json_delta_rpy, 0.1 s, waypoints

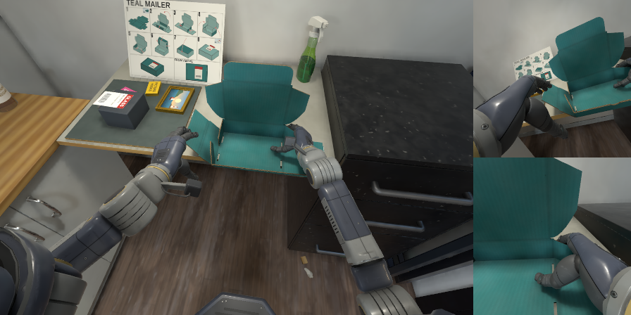R 628 -67 919, 42 55 -72, 90 -34 27, 63, tips 28 10 124, 21 89 125, 4 87 125, -12 84 122, -27 87 110. L 449 172 1018, 53 -23 -81, -84 -19 -50, 96, tips 15 11 123, 21 -104 124, 4 -104 125, -13 -105 122, -28 -103 103. Base. Head 8 52. Camera 105 11 1475, 61 8 -79, 14 -99 0

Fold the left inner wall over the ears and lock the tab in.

{"right": {"position": {"x": 1.4, "y": -1.6, "z": -9.9}, "rotation": {"roll": -1.0, "pitch": 1.2, "yaw": -0.3}, "grip": 0.70, "thumb": {"thumb_x": -13.0, "thumb_y": -3.7, "thumb_z": 0.3}, "index": {"index_x": -0.2, "index_y": -0.9, "index_z": 0.1}, "middle": {"middle_x": 0.0, "middle_y": -0.2, "middle_z": 0.0}, "ring": {"ring_x": -0.2, "ring_y": -0.4, "ring_z": 0.0}, "little": {"little_x": -0.9, "little_y": 3.4, "little_z": -1.4}}, "left": {"position": {"x": 15.7, "y": 29.7, "z": -5.4}, "rotation": {"roll": -1.8, "pitch": 4.3, "yaw": -0.3}, "thumb": {"thumb_x": 0.5, "thumb_y": 13.8, "thumb_z": -6.6}, "index": {"index_x": 0.0, "index_y": -11.9, "index_z": -7.0}, "middle": {"middle_x": 0.0, "middle_y": -12.9, "middle_z": -6.1}, "ring": {"ring_x": 0.0, "ring_y": -13.9, "ring_z": -8.0}, "little": {"little_x": 0.0, "little_y": -11.2, "little_z": -8.6}}, "base": {"forward": -0.3, "left": 0.0, "turn_left": 0.0}, "head": {"pan": -0.1, "tilt": 0.0}}
